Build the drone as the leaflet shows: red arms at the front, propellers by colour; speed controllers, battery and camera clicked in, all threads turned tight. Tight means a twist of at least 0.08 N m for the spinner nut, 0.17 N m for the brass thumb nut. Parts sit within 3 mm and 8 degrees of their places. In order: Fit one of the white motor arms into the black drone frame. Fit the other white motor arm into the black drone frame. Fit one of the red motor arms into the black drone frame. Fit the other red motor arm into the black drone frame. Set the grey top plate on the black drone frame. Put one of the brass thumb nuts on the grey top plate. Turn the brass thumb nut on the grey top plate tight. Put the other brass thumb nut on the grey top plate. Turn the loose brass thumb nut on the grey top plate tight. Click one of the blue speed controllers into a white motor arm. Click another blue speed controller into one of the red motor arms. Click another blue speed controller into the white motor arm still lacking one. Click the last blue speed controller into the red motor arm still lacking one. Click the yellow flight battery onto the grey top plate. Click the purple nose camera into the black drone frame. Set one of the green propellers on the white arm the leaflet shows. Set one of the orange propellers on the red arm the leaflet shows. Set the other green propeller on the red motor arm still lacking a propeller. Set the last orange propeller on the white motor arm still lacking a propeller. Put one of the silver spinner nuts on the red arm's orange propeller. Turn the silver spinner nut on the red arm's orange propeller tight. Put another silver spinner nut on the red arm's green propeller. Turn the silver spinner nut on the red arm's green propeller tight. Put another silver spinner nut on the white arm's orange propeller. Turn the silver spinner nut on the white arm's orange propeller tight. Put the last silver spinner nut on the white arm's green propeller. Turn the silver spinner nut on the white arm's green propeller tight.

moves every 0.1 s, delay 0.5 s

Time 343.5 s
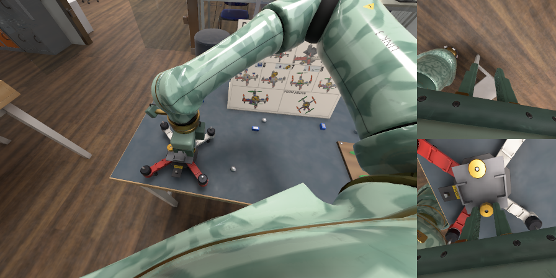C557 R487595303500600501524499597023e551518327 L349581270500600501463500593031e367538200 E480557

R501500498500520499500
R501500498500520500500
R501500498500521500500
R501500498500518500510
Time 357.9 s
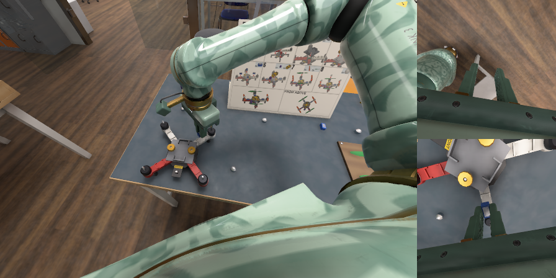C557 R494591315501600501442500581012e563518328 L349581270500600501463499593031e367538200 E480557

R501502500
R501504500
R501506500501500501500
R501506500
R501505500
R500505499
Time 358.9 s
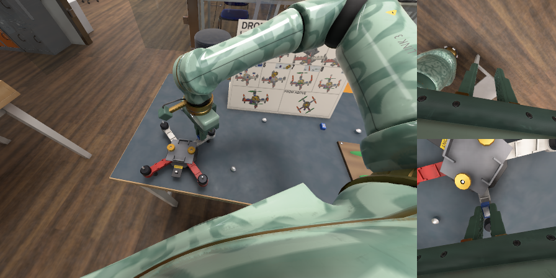C557 R494594316500600502442498581012e563522328 L349581270500600501463499593031e367538200 E480557

R500509500
R500511500
R501513500
R500500501500500500500
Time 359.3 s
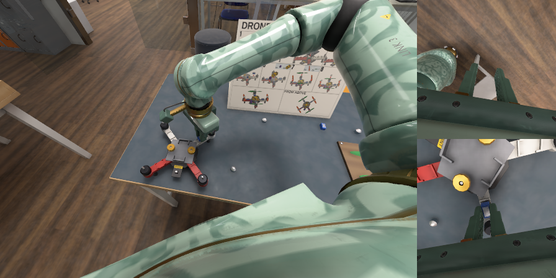C557 R494596316500600502442498581013e563523329 L349581270500600501463499593031e367538200 E480557

R501499501499500500500
hold
hold
hold
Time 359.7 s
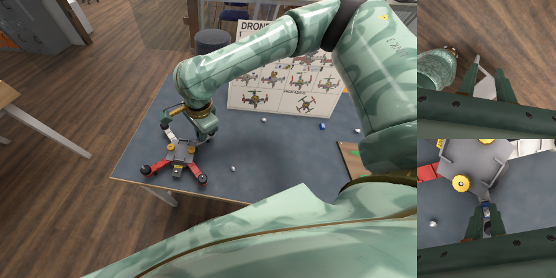C557 R494597316500600503442498581013e562523329 L349581270500600501463499593031e366538201 E480557

hold
R501499499500501500500
R501498499
hold
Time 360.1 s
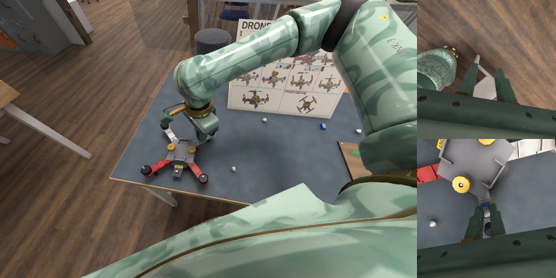C557 R494597316500600502442499581012e563523328 L349581270500600501463499593031e367538200 E480557

hold
hold
R500500500
R500501500
R500502499
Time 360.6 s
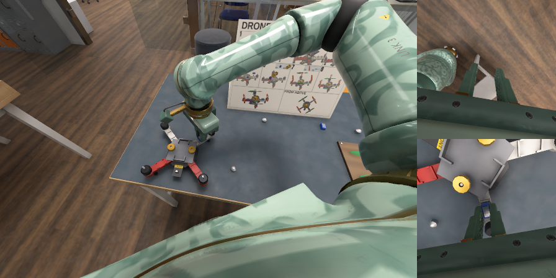C557 R494596316500600502442498582012e563523329 L349581270500600501463499593031e367538200 E480557

R500503499
R501503500
R501504500
hold
R501502500
hold
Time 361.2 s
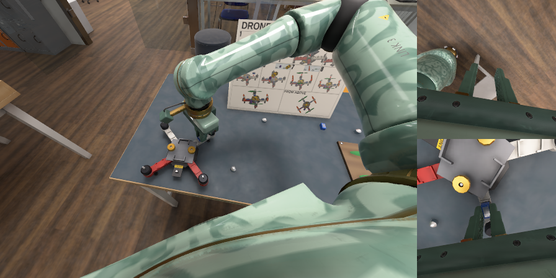C557 R494597316500600502442498582012e563523329 L349581270500600501463499593031e367538200 E480557

R500503500
hold
R502503501
R502502500
R502503499
R501503499
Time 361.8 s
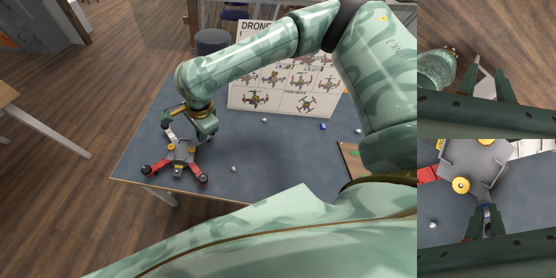C557 R494597316500600502442498582012e563524329 L349581270500600501463499593031e367538200 E480557

hold
R501502498
R500503498
R500503499
R499503499
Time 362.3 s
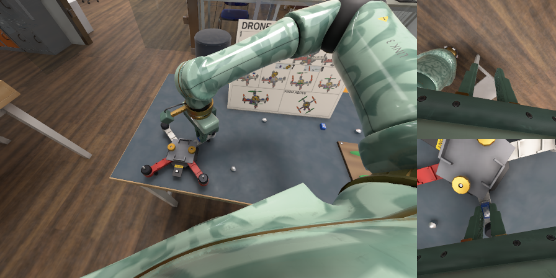C557 R494597316500600502442498582012e563524329 L349581270500600501463499593031e367538200 E480557

hold
R499502500
R500502501
hold
R500503502
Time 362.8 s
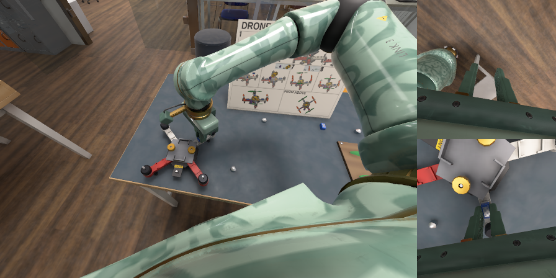C557 R494597316500600503442498582012e562524329 L349581270500600501463499593031e366538200 E480557

R501503502
R502502501
hold
R503503502
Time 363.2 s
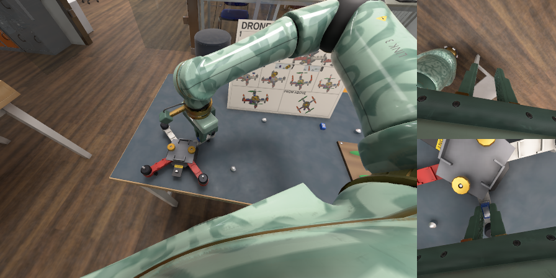C557 R494597316500600502442498582012e562524329 L349581270500600501463499593031e367538200 E480557

R503503501
R504503500
R504503499
R505503499
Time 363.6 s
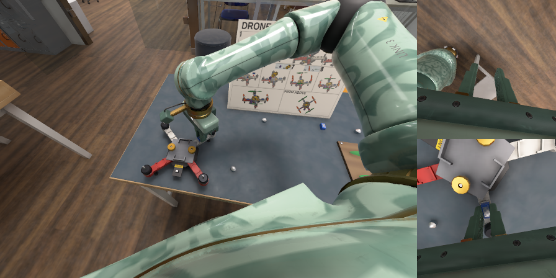C557 R494597316500600502442498582012e563524329 L349581270500600501463499593031e367538200 E480557

R504503498
hold
R503503497
R502503496
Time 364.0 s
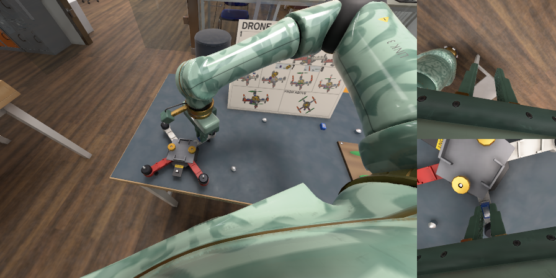C557 R495597316499600502442498582012e564524329 L349581270500600501463499593031e367538200 E480557

R501503496
R500503496
R499503496
R499503495
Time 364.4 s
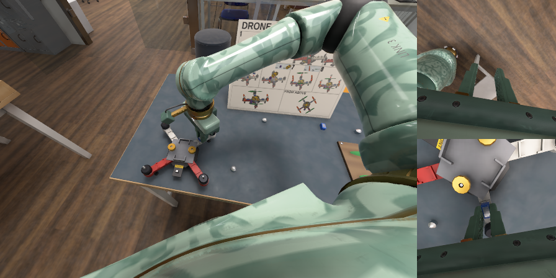C557 R495597316499600503442497582012e564524329 L349581270500600501463499593031e367538200 E480557

R498503496
R497503497
R496503497
R497502499499499501500
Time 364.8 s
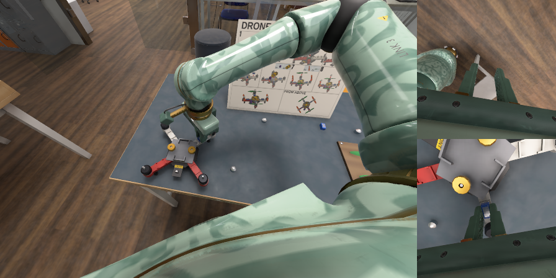C557 R494597315500600503442497582012e562523329 L349581270500600501463499593031e367538200 E480557

R499502500
R501502501
R502503501
R502502501
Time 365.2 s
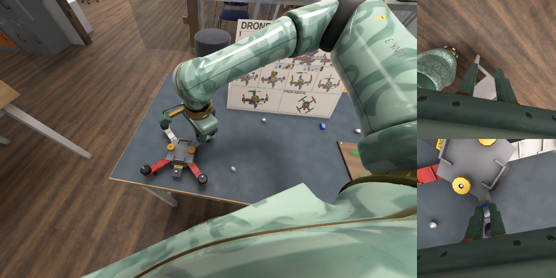C557 R494597315501600503442498582012e561523329 L349581270500600501463499593031e366538200 E480557

R502502501
R502503501
hold
hold
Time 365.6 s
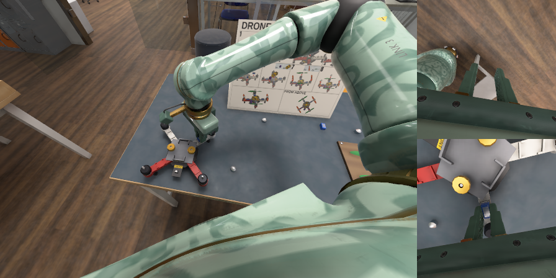C557 R494597316500600502442498581012e562524329 L349581270500600501463499593031e367538200 E480557

R502503502
R502503503
R503503504
hold
R504503505
R504503506
R504503505
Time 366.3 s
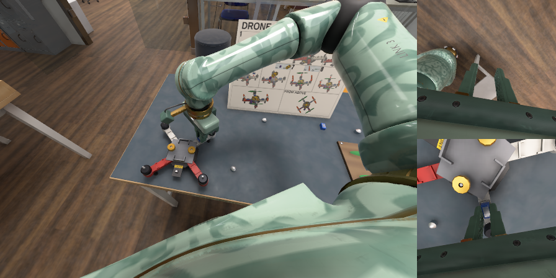C557 R494597316499600502442498581012e563524329 L349581270500600501463499593031e367538200 E480557

R503503503
R502504500500500500500
R501504499
R501505499499500500500
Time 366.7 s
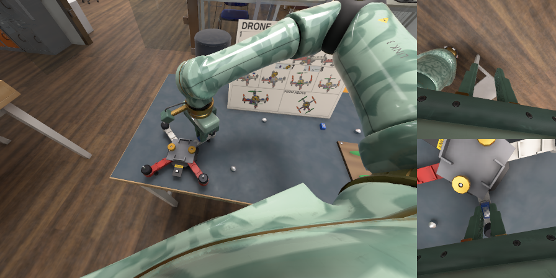C557 R495597316499600501442498581012e564524329 L349581270500600501463499593031e367538201 E480557

hold
R501506499499500500500
R501507500
R501507500
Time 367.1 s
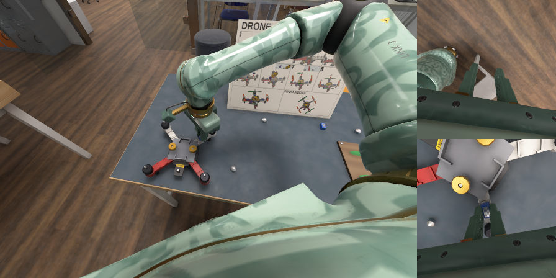C557 R495597317499600502441498581012e564524329 L349581270500600501463499593031e367538200 E480557

R501508500
R501509499500500500500
hold
R500500501
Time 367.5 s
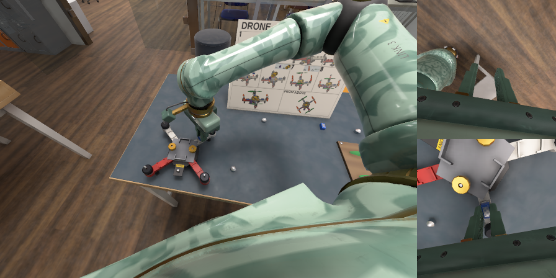C557 R495597317498600501441498581013e564525329 L349581270500600501463499593031e367538200 E480557

hold
hold
hold
hold
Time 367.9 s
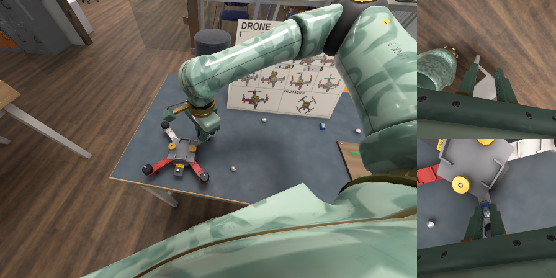C557 R495597317497600500441498581012e565525329 L349581270500600501463499593031e366538201 E480557

R501499499
R501498499
hold
R500498500
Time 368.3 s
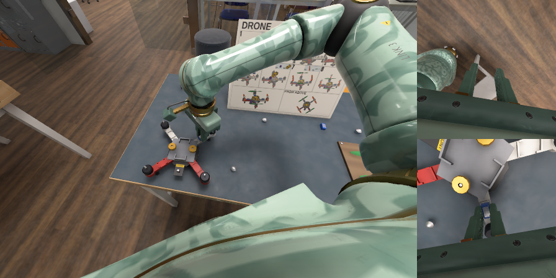C557 R495597317497600500441498581012e566525329 L349581270500600501463499593031e367538200 E480557

hold
hold
hold
R500500500
R500500500500500500512
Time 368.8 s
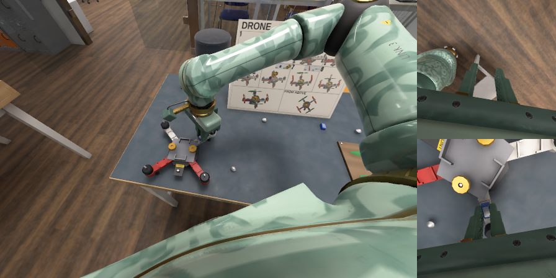C557 R495597316497600500441498581012e566525329 L349581270500600501463499593031e367538200 E480557

hold
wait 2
R501497500
R504483500500499500500
R510467501500497500504
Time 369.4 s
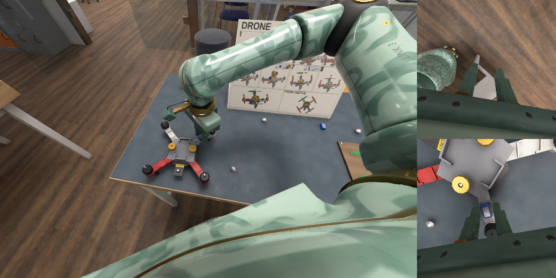C557 R494597317497600500441498581024e565525329 L349581270500600501463499593031e367538200 E480557

R530463503501494500500
R551468506501490499500
R565480509500488499500
R570491510500487499500
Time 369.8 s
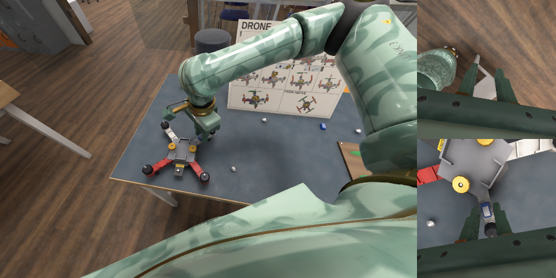C557 R495596317497600500441498581024e565525329 L349581270500600501463499593031e367538200 E480557

R571497510500487499500
R571499509500487499500
R572500509500487498500
R573501510500487498500
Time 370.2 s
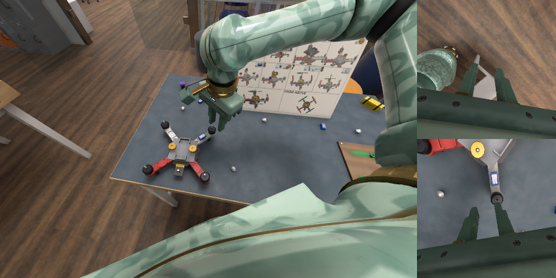C557 R510582319497600501433498574028e579518325 L349581270501600501463499593031e367538200 E480557

R573501510500487498500
R572501510500487499500
R572500510501487499500
R572501510501487498500
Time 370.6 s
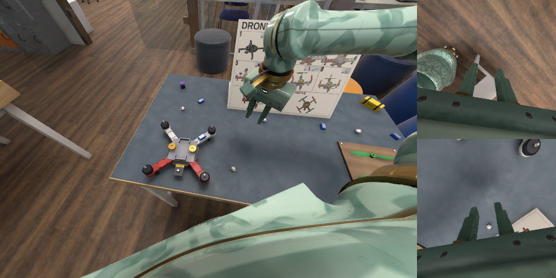C557 R539581323497600500420498560028e608524310 L349581270501600501463499593031e367538200 E480557

R573503510500488498500e513517459
R572506510500488499500e508518465
R568516509501487499500e505518472
R559526508501488499500e503514478
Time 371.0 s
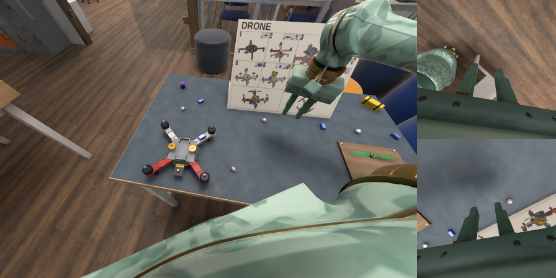C557 R569581327498600500410498544028e627533288 L349581270500600501463499593031e366538200 E480557

R540533505500491498500e501512487
R521532503501495498500e500510492
R509521501501498499500e500506495
Re500503498
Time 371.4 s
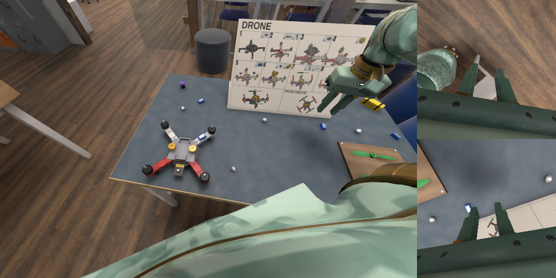C557 R599583331498600500404498527028e634540270 L349581270500600501463499593031e367539200 E480557

hold
hold
R499509502500504499500
R498519504500508499500
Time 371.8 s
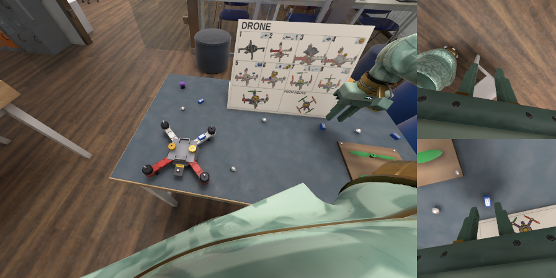C557 R613596333500600501401500516028e634545264 L349581270500600501463499593031e367538200 E480557

R498522504500507500500
R499519502500505500500
R500514500
R500509500
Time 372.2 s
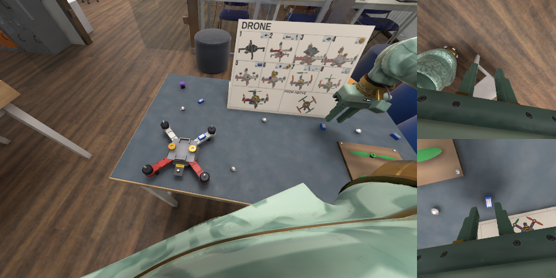C557 R613596333500600501401500517028e634546263 L349581270500600501463499593031e367538200 E480557

R500505500
hold
hold
R500499499500500500471
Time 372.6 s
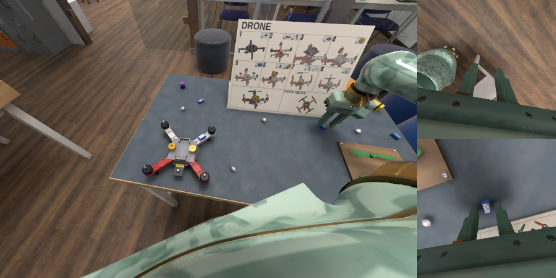C557 R613605334501600500403501526028e634545265 L349581270500600501463499593031e367538200 E480557

hold
hold
hold
R500497500
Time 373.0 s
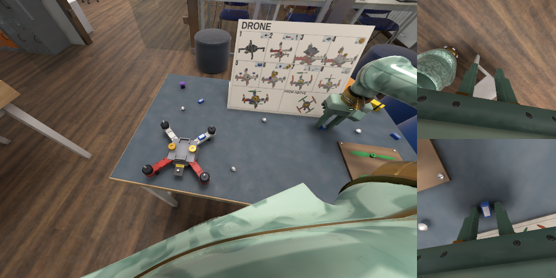C557 R613607335501600500403501526028e634545265 L349581270500600501463499593031e367538200 E480557

R499483499500501500500e500501499
R495468498500502500500e500500500
R485461495500504500500
R473461492500505500500
R462469489499506500500
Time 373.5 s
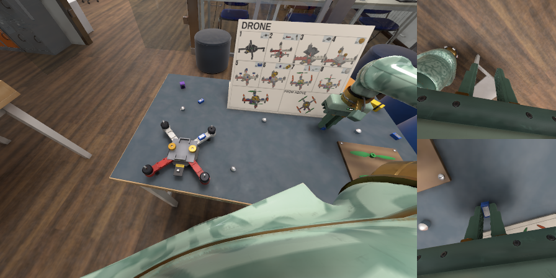C557 R613607334501600500403501526012e634545265 L349581270500600501463499593031e367538200 E480557

R455478487499506501500
R450487486499507501500
R449492486499507500500
R448496485499506500500
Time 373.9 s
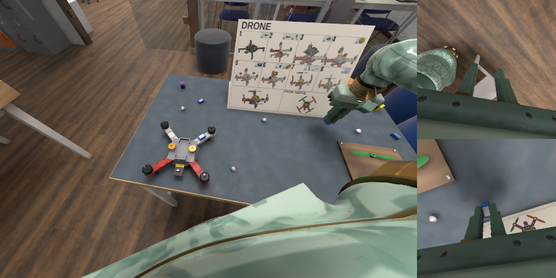C557 R610596334501600501404500529012e634545265 L349581270500600501463499593031e366538200 E480557

R448497484500506501500
R447498484500507501500
R448498484500507501500
R448498485499506501500e478483541 Le499500500
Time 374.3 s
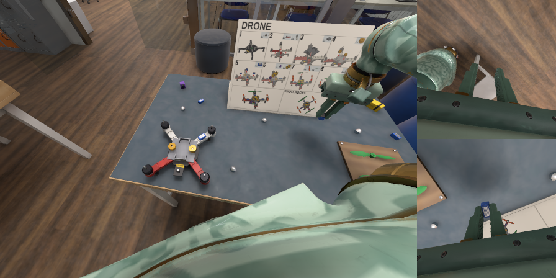C557 R592586329501600501407500538012e634540270 L349581270500600501463499593031e367538200 E480557

R448497485499506501500
R448497485500507501500
R447498484500507501500
R448498485500506501500
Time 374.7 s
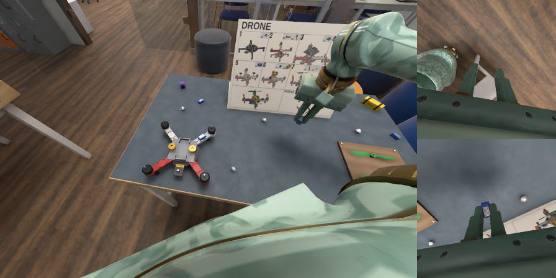C557 R570584323501600501411500546012e630535282 L349581270500600501463499593031e367538200 E480557

R448497485500506501500
R448497484499507501500
R448498484499507501500
R447498485500506501500
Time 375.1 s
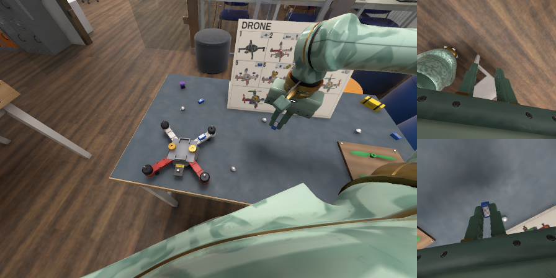C557 R549583317501600501416500554012e619527300 L349581270500600501463499593031e367538200 E480557

R447498485500506501500
R448498484500507501500
R448498484500507501500
R448497485500507501500
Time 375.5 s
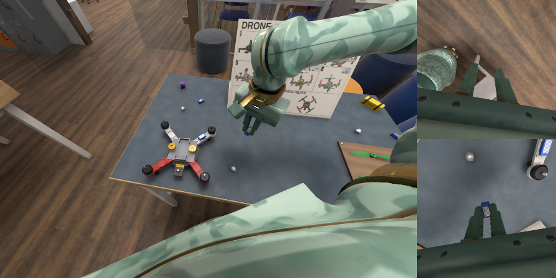C557 R527582311501600502421500562012e598519316 L349581270500600501463499593031e367538200 E480557

R448498485499506501500
R448500485500506501500
R448503484500507501500
R449510485500507501500
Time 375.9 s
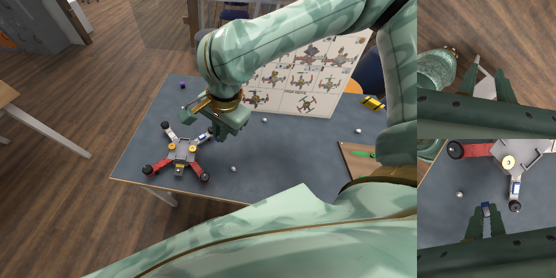C557 R506581305501600502427500569012e573512325 L349581270500600501463499593031e367538200 E480557

R454517486500506501500
R467524490500505501500
R480527494
R491518498
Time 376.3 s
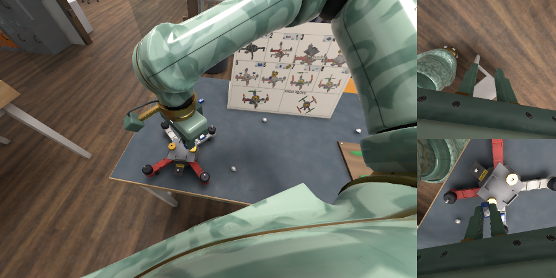C557 R484581299501600502434500575012e548509325 L349581270500600501463499593031e367538200 E480557

hold
hold
R501500499
hold
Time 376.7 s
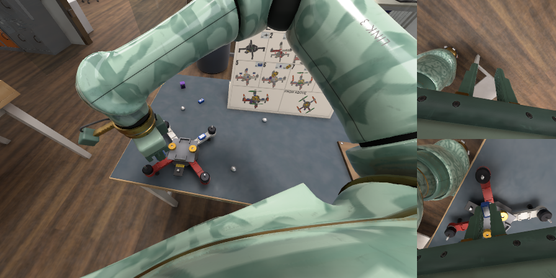C557 R466587294501600502441499581012e529513321 L349581270500600501463499593031e367538200 E480557

R502502500
R503503501
R503504501
R502504501
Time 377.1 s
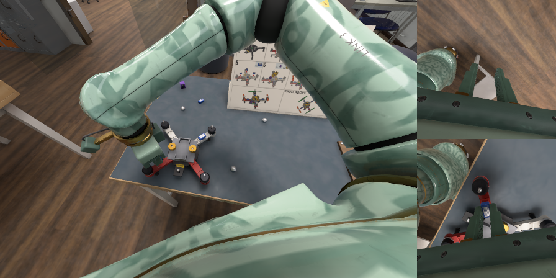C557 R463592293500600502441499581012e526516320 L349581270500600501463499593031e367538200 E480557

R502505500
R501505500500500501500
R501505500
R501505499
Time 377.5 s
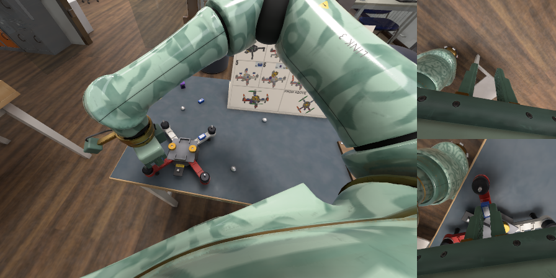C557 R464593294500600502441499581012e527517321 L349581270500600501463499593031e367538200 E480557

R501505499
R500505499
R501505500
R501506500
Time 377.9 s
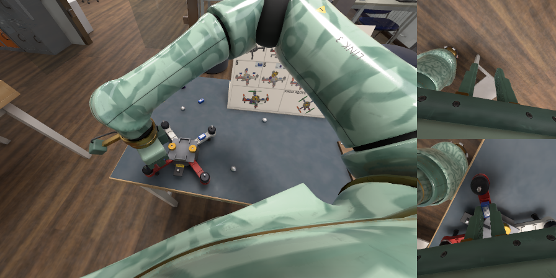C557 R464595294500600502442499581012e527518321 L349581270500600501463499593031e367538200 E480557

R501508500
R501511500
R501513500
R500500500500500500500
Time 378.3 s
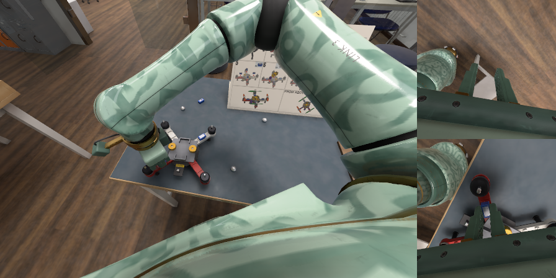C557 R464597294500600502441498581012e527519322 L349581270500600501463499593031e367538200 E480557

hold
hold
hold
hold
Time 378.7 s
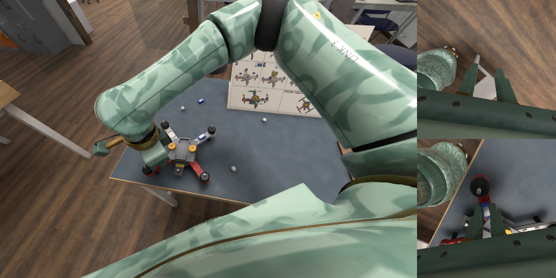C557 R464597294499600502441498581012e527520322 L349581270500600501463499593031e366538201 E480557

hold
R501499499500500500500
hold
R501498499
